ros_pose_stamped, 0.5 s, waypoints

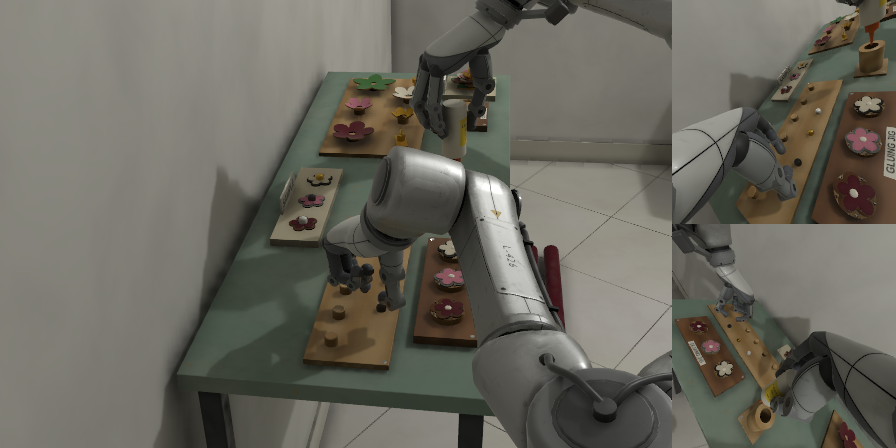R 496 -169 158, 0 1 -100, 92 39 1, 28, tips 15 27 134, 25 70 136, 6 72 135, -11 64 131. L 584 74 36, -7 -8 -99, -74 67 0, 9, tips 17 -33 122, 18 -70 123, 7 -47 80, -11 -44 71. Camera 489 929 645, 14 -85 -51, -99 -13 -5
right_pose: {position: {x: 0.4957, y: -0.1689, z: 0.1579}, orientation: {x: -0.554, y: -0.833, z: -0.003, w: 0.000}}
right_gripper: {position: 0.0278}
right_thumb: {thumb_x: 0.0147, thumb_y: 0.0269, thumb_z: 0.1341}
right_index: {index_x: 0.0247, index_y: 0.0697, index_z: 0.1361}
right_middle: {middle_x: 0.0064, middle_y: 0.0721, middle_z: 0.1354}
right_ring: {ring_x: -0.0111, ring_y: 0.0642, ring_z: 0.1314}
left_pose: {position: {x: 0.5844, y: 0.0737, z: 0.0363}, orientation: {x: 0.406, y: -0.912, z: 0.020, w: 0.049}}
left_gripper: {position: 0.0093}
left_thumb: {thumb_x: 0.0168, thumb_y: -0.0327, thumb_z: 0.1217}
left_index: {index_x: 0.0181, index_y: -0.0696, index_z: 0.1233}
left_middle: {middle_x: 0.0067, middle_y: -0.0468, middle_z: 0.0800}
left_ring: {ring_x: -0.0109, ring_y: -0.0437, ring_z: 0.0711}

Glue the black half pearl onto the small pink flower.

right_pose: {position: {x: 0.4970, y: -0.1983, z: 0.1553}, orientation: {x: -0.555, y: -0.832, z: -0.001, w: 0.000}}
right_gripper: {position: 0.0132}
right_thumb: {thumb_x: 0.0176, thumb_y: 0.0357, thumb_z: 0.1323}
right_index: {index_x: 0.0236, index_y: 0.0623, index_z: 0.1341}
right_middle: {middle_x: 0.0063, middle_y: 0.0699, middle_z: 0.1348}
left_pose: {position: {x: 0.5830, y: 0.0696, z: 0.0302}, orientation: {x: 0.406, y: -0.912, z: 0.022, w: 0.050}}
left_gripper: {position: 0.0100}
left_thumb: {thumb_x: 0.0167, thumb_y: -0.0320, thumb_z: 0.1227}
left_index: {index_x: 0.0181, index_y: -0.0698, index_z: 0.1241}
left_middle: {middle_x: 0.0066, middle_y: -0.0473, middle_z: 0.0802}
left_ring: {ring_x: -0.0108, ring_y: -0.0436, ring_z: 0.0718}
